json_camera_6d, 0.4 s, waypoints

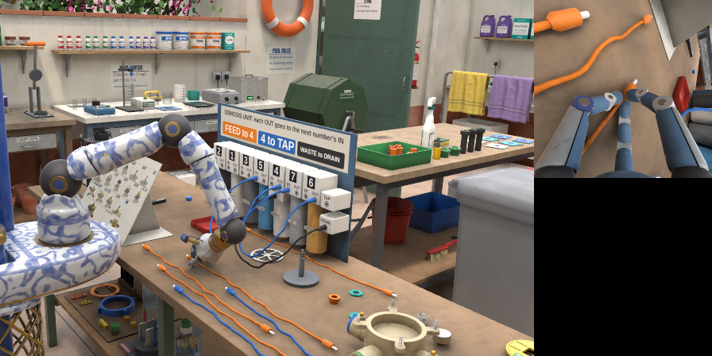R -223 252 1815, -52 41 75, 50 -56 65, 7, tips 0 -9 145, 12 7 147, -9 8 146. Base. Camera 741, 4 -96 -26
{"arm": {"position": [-0.223, 0.252, 1.815], "rotation": [-0.693, -0.716, -0.084, 0.504, -0.565, 0.654], "gripper": 0.007, "thumb": [0.000, -0.009, 0.145], "index": [0.012, 0.007, 0.147], "middle": [-0.009, 0.008, 0.146]}, "base": [0.000, 0.000, 0.000]}

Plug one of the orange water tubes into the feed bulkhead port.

{"arm": {"position": [-0.223, 0.256, 1.818], "rotation": [-0.696, -0.715, -0.068, 0.510, -0.559, 0.654], "gripper": 0.000, "thumb": [0.000, -0.007, 0.145], "index": [0.005, 0.003, 0.145], "middle": [-0.004, 0.003, 0.144]}, "base": [0.000, 0.000, 0.000]}
